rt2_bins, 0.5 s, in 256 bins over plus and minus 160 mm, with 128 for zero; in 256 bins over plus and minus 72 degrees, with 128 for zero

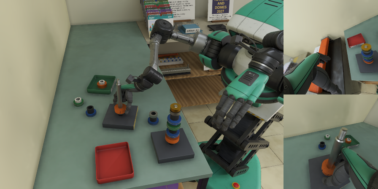R 637 -263 70, 41 5 -91, 11 -99 0, 47, tips 15 5 124, 15 89 126, 6 44 74, -10 40 66, -22 39 59. L 529 172 281, 0 0 -100, -100 0 0, 96, tips 15 12 123, 21 -106 124, 4 -106 125, -13 -107 122, -28 -104 102. Base. Camera 1006 396 691, -48 -65 -59, -80 60 -1

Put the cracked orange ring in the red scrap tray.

0 128 128 128 128 128 128 173 129 134 128 129 122 128 128 128 128 128 128 128 128 128 128 128 128 128 128 128 128 0 128 128 128 128 128 128 128 128 128 128 128 128 128 128 128 128 128 128
